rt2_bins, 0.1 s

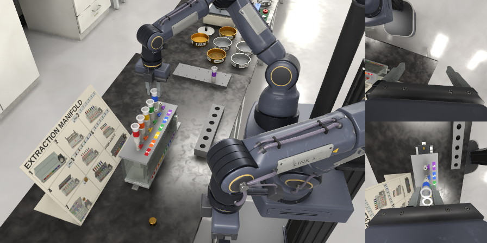R 507 -142 289, 0 1 -100, -97 25 0, 27. L 281 449 432, 0 0 -100, 0 100 0, 110. Base. Camera 334 807 1115, 5 -70 -71, -100 -8 0

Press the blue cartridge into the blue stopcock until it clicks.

0 128 128 126 128 128 128 254 128 128 128 128 128 128 0 128 128 128
